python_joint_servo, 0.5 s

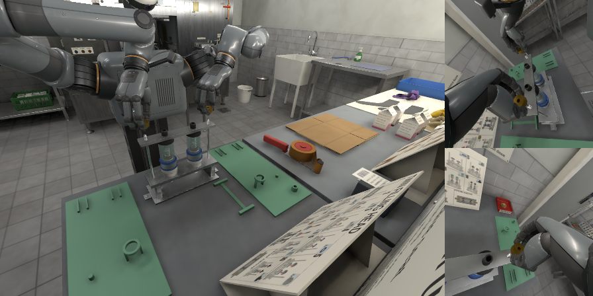R joints 117 70 -77 133 -85 106 -57, 355 -101 276, 3 2 -100, 77 -64 1, 22, tips 17 27 123, 25 66 125, 6 64 124, -14 43 56. L joints 112 105 -96 134 -52 54 156, 355 108 277, 0 0 -100, -39 92 0, 21, tips 17 -27 123, 25 -66 124, 6 -64 125, -14 -43 56. Torso joints 585. Base. Camera 891 -209 527, -68 49 -55, 56 83 4
right.servo_j([2.040, 1.229, -1.351, 2.322, -1.485, 1.842, -0.996])
right.gripper.move(0.022)
right.move_thumb(0.017, 0.027, 0.123)
right.move_index(0.025, 0.066, 0.125)
right.move_middle(0.006, 0.064, 0.124)
right.move_ring(-0.014, 0.043, 0.056)
left.servo_j([1.960, 1.839, -1.671, 2.340, -0.907, 0.941, 2.727])
left.gripper.move(0.021)
left.move_thumb(0.017, -0.027, 0.123)
left.move_index(0.025, -0.066, 0.124)
left.move_middle(0.006, -0.064, 0.125)
left.move_ring(-0.014, -0.043, 0.056)
torso.move(0.585)
base.move(0.000, 0.000, 0.000)

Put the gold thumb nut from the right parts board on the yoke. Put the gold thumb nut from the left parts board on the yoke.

right.servo_j([2.008, 1.223, -1.371, 2.378, -1.547, 1.809, -0.925])
right.gripper.move(0.007)
right.move_thumb(0.018, 0.042, 0.119)
right.move_index(0.024, 0.058, 0.123)
right.move_middle(0.006, 0.058, 0.121)
right.move_ring(-0.013, 0.043, 0.056)
left.servo_j([1.912, 1.836, -1.693, 2.367, -0.953, 0.886, 2.720])
left.gripper.move(0.006)
left.move_thumb(0.018, -0.042, 0.119)
left.move_index(0.024, -0.059, 0.122)
left.move_middle(0.006, -0.056, 0.122)
left.move_ring(-0.013, -0.043, 0.056)
